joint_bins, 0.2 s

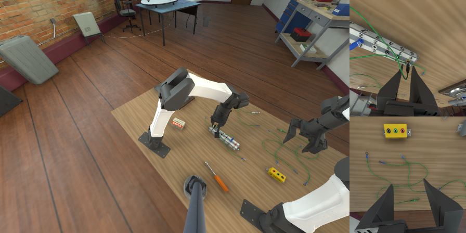R joints 0 24 76 80 89 1, 398 -294 118, 1 1 -100, 1 100 1, 75. L joints 41 20 95 56 101 46, 337 56 57, 25 3 -97, -9 100 1, 22. Camera -99 42 637, 49 34 -80, 57 -82 0

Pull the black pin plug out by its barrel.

128 128 128 128 128 128 255 128 128 132 124 128 128 76
